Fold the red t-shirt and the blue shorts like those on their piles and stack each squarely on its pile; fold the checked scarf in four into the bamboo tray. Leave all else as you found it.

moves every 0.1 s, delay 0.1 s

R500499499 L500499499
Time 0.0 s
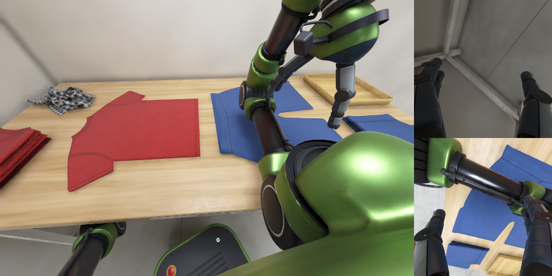C549 R550544310500600499452501588126t500425646i512574647m488574647e541568355 L368699350477588542542548423126t500575645i512426647m488426647e415635264 E472548

E509498
E532493
E565487
E598480
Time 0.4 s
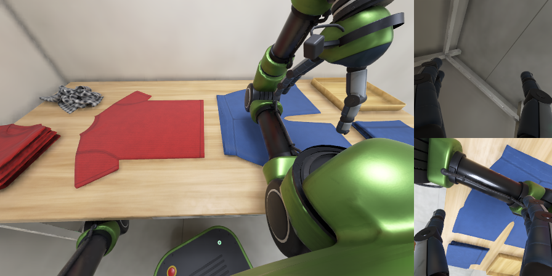C548 R556544306500600499458501591126t500425646i512574647m488574647e551568352 L377699359480588543537548420126t500575645i512426647m488426647e418636270 E476547

E622476
E634473
E630474
E612478
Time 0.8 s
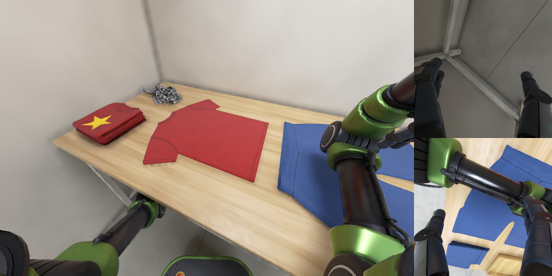C542 R589547267500600499509501600126t500425646i512574647m488574647e607571309 L459702401504588548493548412126t500575645i512426647m488426647e451638304 E506541

R499500499 E580484
E545491
hold
hold
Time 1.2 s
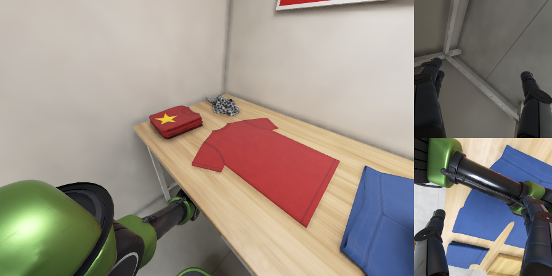C538 R598549234499600499541501591126t500425646i512574647m488574647e629573269 L520703404519588544464548420126t500575645i512426647m488426647e480640315 E525537

hold
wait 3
E505500
E524499
E554497
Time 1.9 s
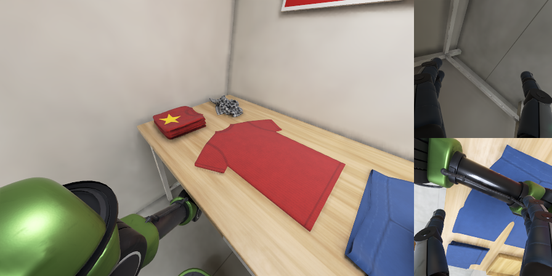C538 R598549233499600499543501590126t500425646i512574647m488574647e630573266 L523703403520588543463548421126t500575645i512426647m488426647e482640315 E526537

E588495
E616494
E633494
E637494
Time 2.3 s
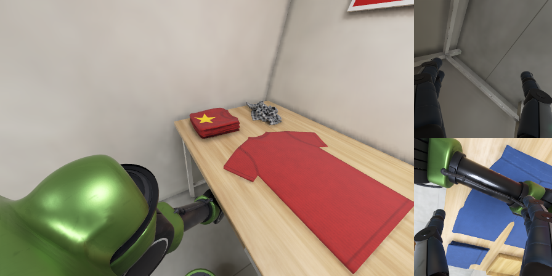C537 R597549202499600500569501573126t500425646i512574647m488574647e637573224 L578704387533588535440548436126t500575645i512426647m488426647e511641316 E544536

E627494
E603495
E569496
hold
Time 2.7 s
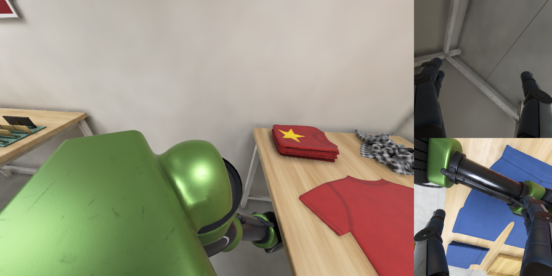C535 R571550154499600500597501526126t500425646i512574647m488574647e617574151 L653705321546588512415548477126t500575645i512426647m488426647e559642296 E576535

hold
hold
hold
hold
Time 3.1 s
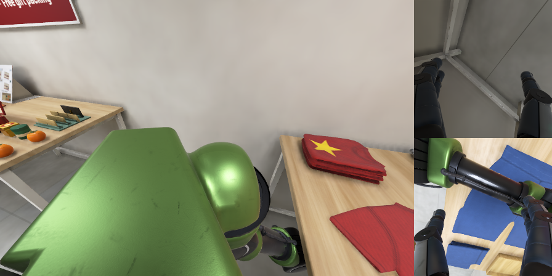C535 R562550145499600500599501513126t500425646i512574647m488574647e607574137 L664705301547588506413548488126t500575645i512426647m488426647e567642288 E583534

hold
L499500501
L494502504500499500500
L487505509500497500500
L477509515500494500500
L468513521501491500500
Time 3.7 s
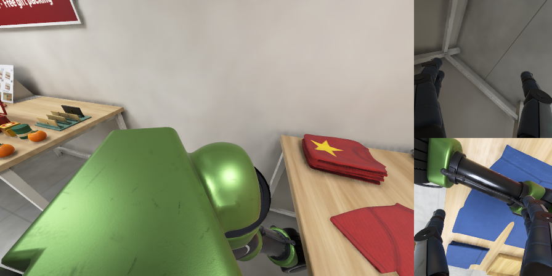C535 R561550145499600500599501513126t500425646i512574647m488574647e607574137 L662706302547588507413548487126t500575645i512426647m488426647e566643288 E583534

L459516527501489500500
L451517531502486500500
L446516533502485500500
L443513533502483499500
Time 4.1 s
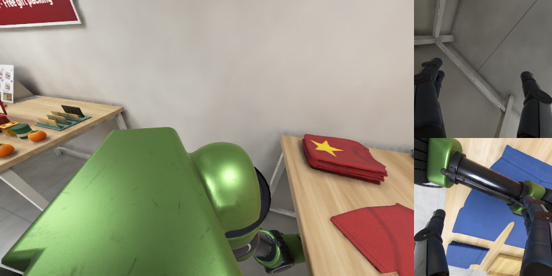C535 R561550145499600500599501513126t500425646i512574647m488574647e607574137 L649711310546588514415548477126t500575645i512426647m488426647e556651289 E583534

L441510532502483499500
L441508532502482499500
L440505532503481499500
L440503531503479499500
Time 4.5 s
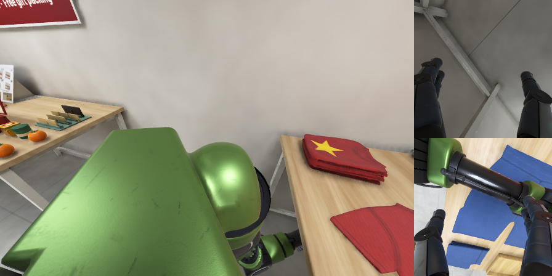C535 R562550145499600500599501513126t500425646i512574647m488574647e607574137 L631714321543587524422549462126t500575645i512426647m488426647e540659289 E583534

L440500531503478499500
L441498530503477499500
L443496530503477499500
L445495529503477498500
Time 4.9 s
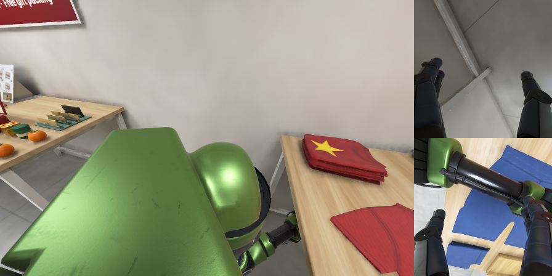C535 R562550145499600500599501513126t500425646i512574647m488574647e607574137 L611714331537585537433552446126t500575645i512426647m488426647e525664287 E583534

L449494528503477498500
L451493527503477498500
L454494526503476499500
L455495525503476499500
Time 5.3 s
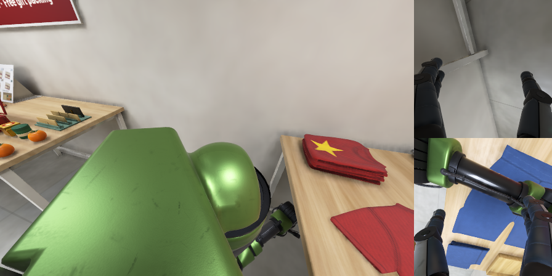C535 R562550145499600500599501513126t500425646i512574647m488574647e607574137 L595712340528583547450555433126t500575645i512426647m488426647e514666284 E583534

L457496523503476498500
L458497522503476498500
L458498520502476498500
L459498519502477498500
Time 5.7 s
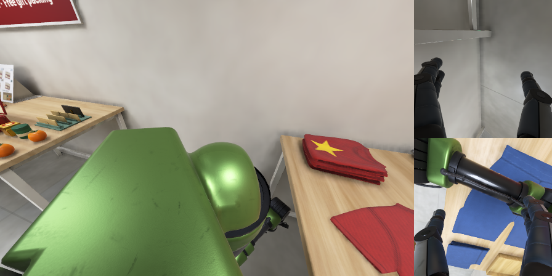C535 R562550145499600500599501513126t500425646i512574647m488574647e607574137 L581711347516582556470558424126t500575645i512426647m488426647e508667281 E583534

L459498517502477498500
L461497516502477497500
L462498514502476497500
L463497513502476497500
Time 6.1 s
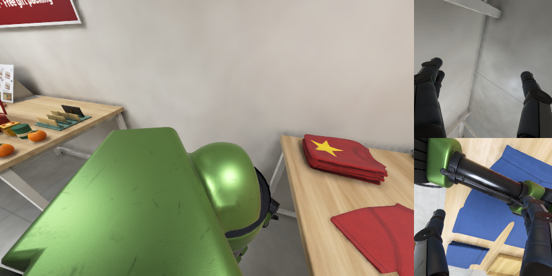C535 R562550145499600500599501513126t500425646i512574647m488574647e607574137 L568711353503580560492560420126t500575645i512426647m488426647e503667278 E583534

L463497511502477497500
L465496510502477497500
L466496509502477496500
L468495508501477496500
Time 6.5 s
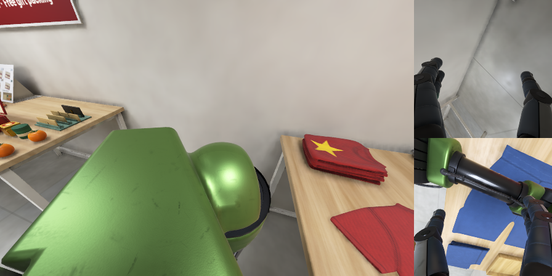C535 R562550145499600500599501513126t500425646i512574647m488574647e607574137 L556710356490579560515561422126t500575645i512426647m488426647e500667275 E583534

L469494507502477495500
L471493507502477495500
L473492506502477495500
L475490506502477495500
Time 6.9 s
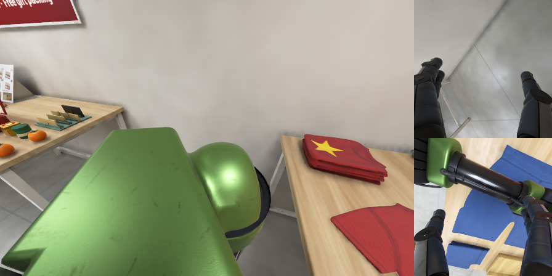C535 R562550145499600500599501513126t500425646i512574647m488574647e607574137 L546708359480579558537561430126t500575645i512426647m488426647e499666272 E583534

L477487506503477494500
L479485505503477494500
L483482506503478493500
L486479507504478492500
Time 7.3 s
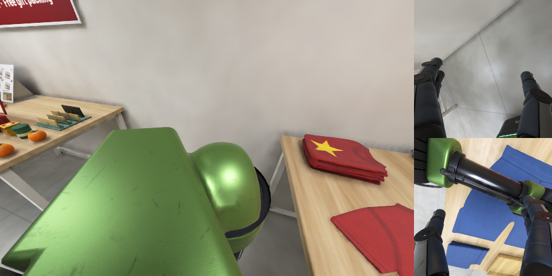C535 R562550145499600500599501513126t500425646i512574647m488574647e607574137 L539704360470579554557560444126t500575645i512426647m488426647e498666270 E583534

L489476508505479491500
L491473510505479490500
L494470511505480489500
L496468513506480489500
